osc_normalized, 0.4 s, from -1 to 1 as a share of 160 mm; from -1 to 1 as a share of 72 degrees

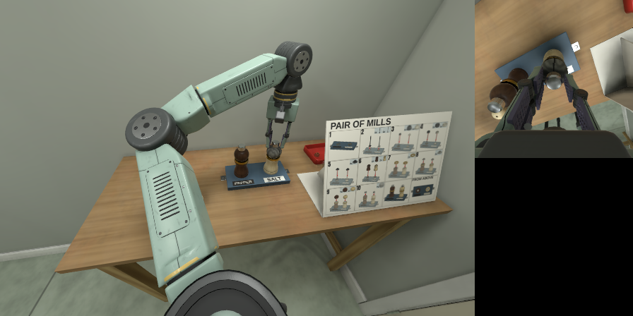R 661 -217 1020, 0 0 -100, -46 -89 0, 34. Base. Head -9 41. Camera 239 -13 1339, 74 -12 -66, -16 -99 0

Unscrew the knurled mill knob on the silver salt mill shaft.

[0.000, 0.003, 0.003, 0.000, -0.001, -0.257, 0.43, 0.000, 0.000, 0.000, 0.000, 0.000]
